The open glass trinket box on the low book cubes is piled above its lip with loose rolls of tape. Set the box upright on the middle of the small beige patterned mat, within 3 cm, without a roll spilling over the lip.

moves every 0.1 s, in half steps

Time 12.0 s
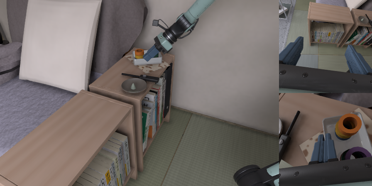C537 R503612466426567492488499599003e577523424 L545553277428550548556500583094e609452239

hold
hold
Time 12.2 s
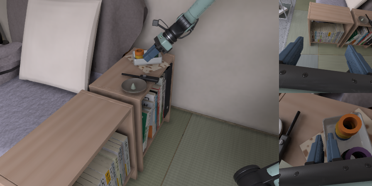C537 R503612466426567492488500599013e577523424 L545553277428550548556500583094e609452239

R500502500
R500500500
R502492501
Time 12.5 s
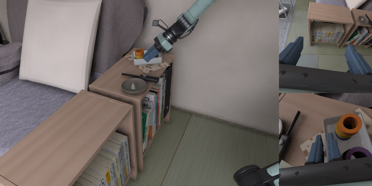C537 R503612466426567491488500599013e577523424 L545553277428550548556500583094e609452239

R504480501
R511456503
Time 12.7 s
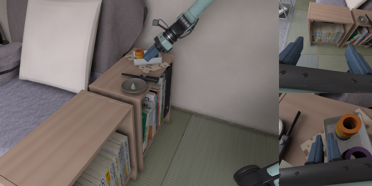C537 R503612466426567491488500599013e577522425 L545553277428550548556500583094e609452239

R515434502
R522408498
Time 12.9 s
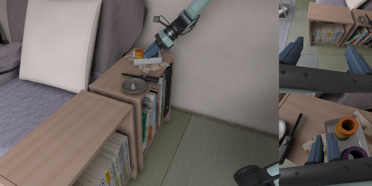C537 R504607466426567491489500599013e578517425 L545553277428550548556500583094e609452239

R524394491500500500540
R523394485500500500540
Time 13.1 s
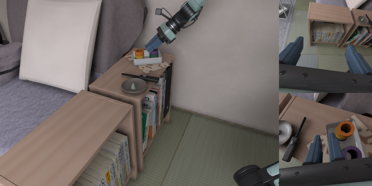C537 R506598466426567492489500599034e578507425 L545553277428550548556500583094e609452239

R520406484500500500540
R513430486500498500540
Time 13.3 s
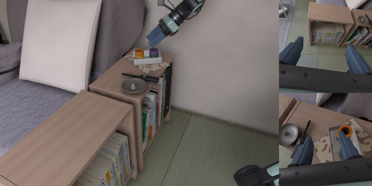C537 R508590464426567492489500599071e580498424 L545553277428550548556500583094e609452239

R507454490500498500523
R505476495
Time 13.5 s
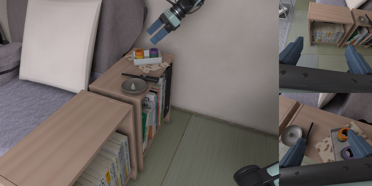C537 R509586464426567492489500599094e580493423 L545553277428550548556500583094e609452239

hold
hold
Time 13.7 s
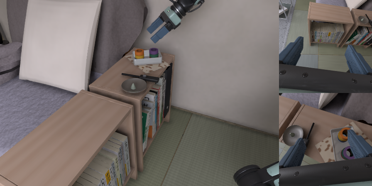C537 R509584463426567491488500599094e581492423 L545553277428550548556500583094e609452239

hold
hold
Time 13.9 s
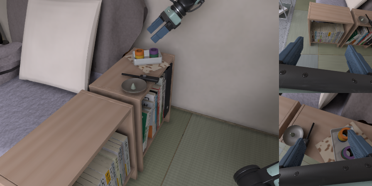C537 R509584463426567491488500599094e581492423 L545553277428550548556500583094e609452239

hold
hold
